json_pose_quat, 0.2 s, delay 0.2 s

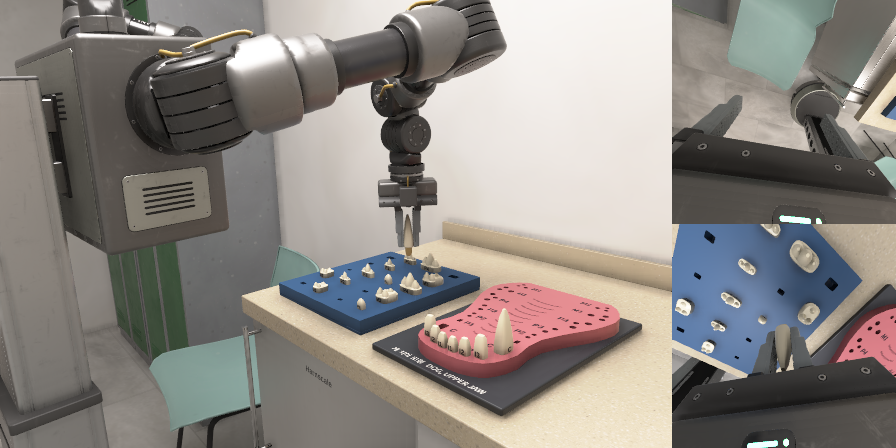R 526 -164 120, 1 0 -100, 71 -70 1, 19. L 413 457 268, 0 0 -100, 0 -100 0, 110. Base. Camera -233 -853 400, 62 75 -23, 76 -65 -5
{"right": {"position": [0.526, -0.164, 0.120], "rotation": [0.001, 0.922, 0.387, 0.005], "gripper": 0.019}, "left": {"position": [0.413, 0.457, 0.268], "rotation": [0.000, 1.000, -0.001, 0.000], "gripper": 0.110}, "base": [0.000, 0.000, 0.000]}

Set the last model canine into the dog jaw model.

{"right": {"position": [0.478, -0.234, 0.116], "rotation": [0.002, 0.970, 0.244, 0.002], "gripper": 0.000}, "left": {"position": [0.414, 0.457, 0.268]}}
